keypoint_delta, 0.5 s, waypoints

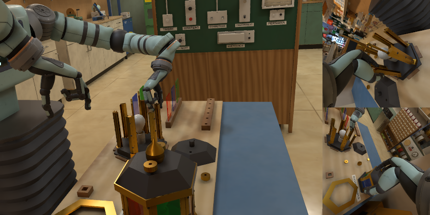R -198 202 569, 0 100 0, 91 0 41, 40, tips 13 3 104, 13 75 105, 5 37 62. L -43 346 930, 15 98 -14, 67 1 75, 10, tips 12 -23 104, 13 -56 105, 5 -36 58. Base. Camera 491, -3 35 94, 100 8 0

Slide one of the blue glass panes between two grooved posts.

R500500500496500498504500502t500500501i500500500m500500500 L508350491487504520480504514t500500500i500500500m500499505 B500500500
